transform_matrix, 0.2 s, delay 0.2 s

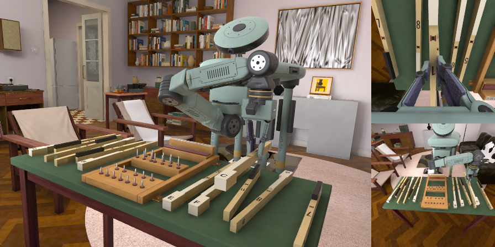R 550 324 1020, 0 1 -100, 18 -98 -1, 14. Base. Camera 1245 670 1229, -73 -66 -18, -67 74 4
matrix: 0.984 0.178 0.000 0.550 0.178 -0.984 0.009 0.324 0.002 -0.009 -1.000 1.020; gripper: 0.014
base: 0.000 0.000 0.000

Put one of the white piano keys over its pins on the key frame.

matrix: 0.984 0.178 -0.017 0.567 0.178 -0.984 0.000 0.204 -0.016 -0.003 -1.000 1.020; gripper: 0.000
